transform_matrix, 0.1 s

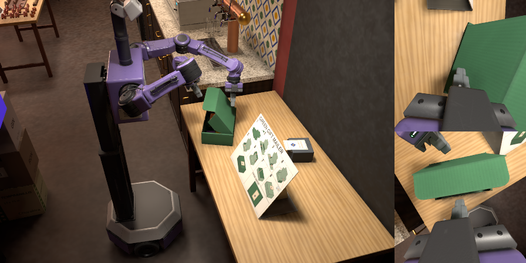R 415 55 238, 43 -14 -89, -30 -95 0, 0. L 599 20 177, -10 -33 -94, -99 13 6, 0. Base. Camera 188 -1558 1279, 10 77 -62, 99 -15 -3
right matrix: 0.853 -0.297 0.429 0.415 -0.263 -0.955 -0.138 0.055 0.451 0.004 -0.893 0.238; gripper: 0.000
left matrix: -0.104 -0.990 -0.100 0.599 -0.936 0.131 -0.326 0.020 0.336 0.060 -0.940 0.177; gripper: 0.000
base: 0.000 0.000 0.000

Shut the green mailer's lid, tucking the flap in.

right matrix: 0.853 -0.294 0.431 0.411 -0.262 -0.956 -0.133 0.056 0.451 0.001 -0.892 0.235
left matrix: -0.101 -0.990 -0.097 0.592 -0.936 0.128 -0.327 0.022 0.336 0.058 -0.940 0.171
